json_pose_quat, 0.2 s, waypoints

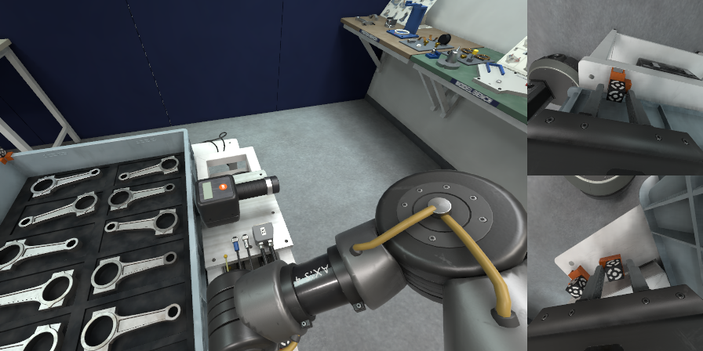R 429 -254 37, 0 1 -100, 47 88 1, 40. L 582 442 39, -5 -20 -98, 98 -21 -1, 40. Base. Camera 389 -260 632, 59 -31 -75, -45 -89 1
{"right": {"position": [0.429, -0.254, 0.037], "rotation": [0.000, 0.243, 0.970, 0.003], "gripper": 0.040}, "left": {"position": [0.582, 0.442, 0.039], "rotation": [0.062, 0.774, 0.625, -0.084], "gripper": 0.040}, "base": [0.000, 0.000, 0.000]}

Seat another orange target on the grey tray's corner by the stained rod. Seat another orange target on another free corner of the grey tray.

{"right": {"position": [0.429, -0.254, 0.036], "rotation": [0.001, 0.243, 0.970, 0.004]}, "left": {"position": [0.582, 0.443, 0.037], "rotation": [0.063, 0.774, 0.625, -0.083]}}
